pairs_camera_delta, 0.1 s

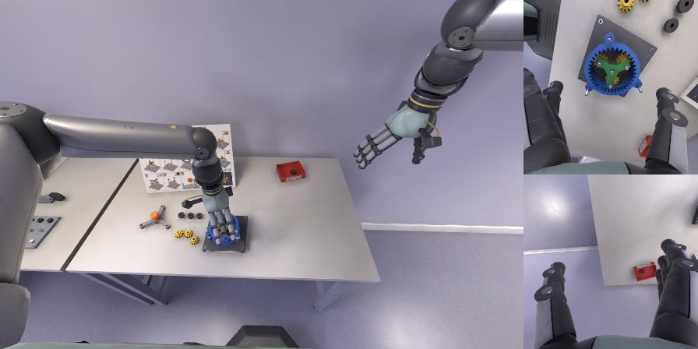R 337 -42 517, 0 68 73, -100 -2 2, 126, tips 0 -75 145, 23 74 147, 0 74 147, -23 74 147. L -142 144 677, 0 69 72, -33 -68 66, 126, tips 0 75 145, 23 -100 131, 0 -74 147, -23 -102 129. Base. Camera 745, 0 -68 -73

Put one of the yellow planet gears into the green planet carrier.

R: position x=+0 y=+0 z=+0 index index_x=+0 index_y=+0 index_z=+0 middle middle_x=+0 middle_y=+0 middle_z=+0 | L: position x=-12 y=+3 z=+0 rotation rx=-0.1 ry=+1.9 rz=+2.1 grip=-6 thumb thumb_x=+0 thumb_y=-8 thumb_z=+0 index index_x=+0 index_y=-2 index_z=-2 middle middle_x=+0 middle_y=+8 middle_z=+0 ring ring_x=+0 ring_y=-1 ring_z=-1 | base forward=+0 left=+0 turn_left=+0.0
